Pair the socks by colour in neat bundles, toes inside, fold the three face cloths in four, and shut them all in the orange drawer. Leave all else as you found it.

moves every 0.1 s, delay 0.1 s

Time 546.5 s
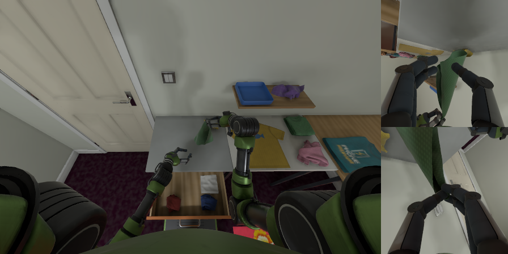C554 R524636360429558540437474426000t500499644i512503646m488505646e554655258 L494689335571550550442500581026t500522646i512479647m488479647e429648215 E500555

hold
hold
hold
hold
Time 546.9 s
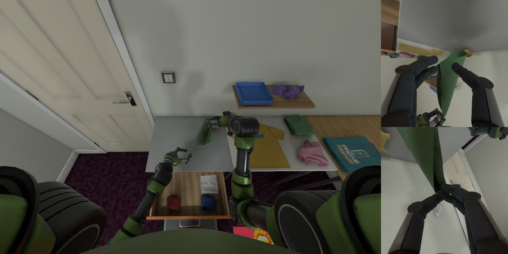C554 R524636360429558540437474426000t500499644i512503646m488505646e554655258 L494689335571550550442500581026t500522646i512479647m488479647e429648215 E500555

hold
hold
hold
hold
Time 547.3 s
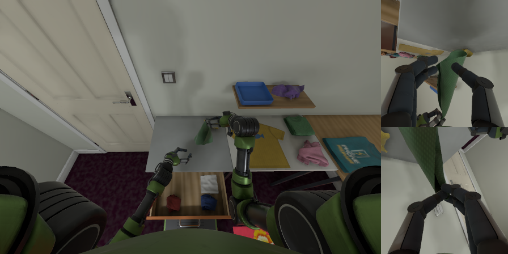C554 R524636360429558540437474426000t500499644i512503646m488505646e554655258 L494689335571550550442500581026t500522646i512479647m488479647e429648215 E500555

hold
R500498499 L500499498
R500493499e500494500 L500494499e500494500
R500485499e500486500 L500485499e500486500
R500476499e500478501 L500475499e500478500
R500469498e500474503 L500469499e499474499
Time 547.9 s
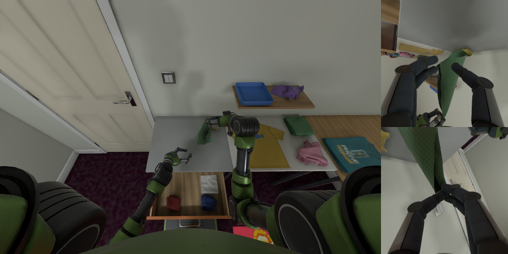C555 R525637356429558541437474427000t500499644i512503646m488505646e554655254 L494690331571550550442500582026t500522646i512479647m488479647e429649212 E500555

R500467498e500472504 L500467498e499472499
R500468499e500472502 L500469499e500472500
R500473499e500472498 L500473499e500472500
R500481499e500476495 L500481499e500476501
